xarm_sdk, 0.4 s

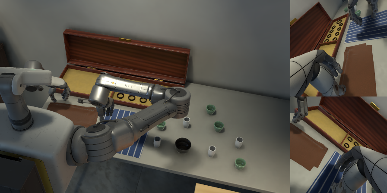R 479 -98 101, -16 -1 -99, 99 4 -16, 38, tips 14 23 134, 25 78 136, 6 78 135, -11 78 132. L 544 159 92, -8 7 -99, -66 75 11, 32, tips 15 -27 134, 25 -75 135, 6 -75 136, -11 -75 132. Base. Camera -547 -536 1382, 68 16 -72, 24 -97 2
right.set_servo_cartesian([479.3, -98.2, 101.0, -171.0, 0.2, 92.3])
right.set_gripper_position(313)
right.move_thumb(14.1, 23.4, 133.9)
right.move_index(25.1, 77.8, 135.7)
right.move_middle(6.4, 77.9, 135.1)
right.move_ring(-11.1, 78.2, 131.5)
left.set_servo_cartesian([543.6, 159.2, 91.9, 173.9, -0.6, -138.6])
left.set_gripper_position(261)
left.move_thumb(14.6, -26.6, 134.0)
left.move_index(24.7, -74.7, 135.2)
left.move_middle(6.3, -74.6, 135.5)
left.move_ring(-11.2, -75.4, 131.7)
base.move(0.0, 0.0, 0.0)

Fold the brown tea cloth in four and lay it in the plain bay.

right.set_servo_cartesian([489.5, -134.6, 116.6, -172.8, -0.2, 91.5])
right.set_gripper_position(317)
right.move_thumb(13.9, 22.7, 133.8)
right.move_index(25.1, 77.7, 135.7)
right.move_middle(6.3, 78.1, 135.2)
right.move_ring(-11.1, 77.5, 131.7)
left.set_servo_cartesian([539.7, 136.3, 80.9, 176.4, -0.2, -153.1])
left.set_gripper_position(262)
left.move_thumb(14.5, -26.4, 134.0)
left.move_index(24.8, -74.1, 135.3)
left.move_middle(6.3, -75.1, 135.6)
left.move_ring(-11.3, -75.3, 131.7)
base.move(-0.2, 0.1, 0.0)
